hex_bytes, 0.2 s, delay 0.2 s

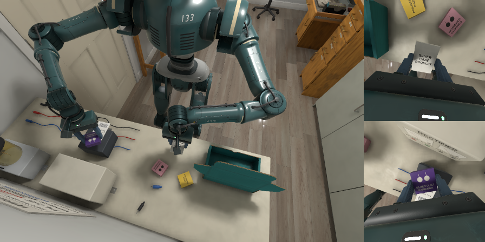R -366 625 296, 7 98 -18, -94 0 -34, 54. L -14 657 286, 0 100 0, -97 0 24, 54. Base. Camera 764, 0 86 52, 100 0 0

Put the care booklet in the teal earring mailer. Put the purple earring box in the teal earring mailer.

8517728148008008009047FA5567B88087FB80F946800800800
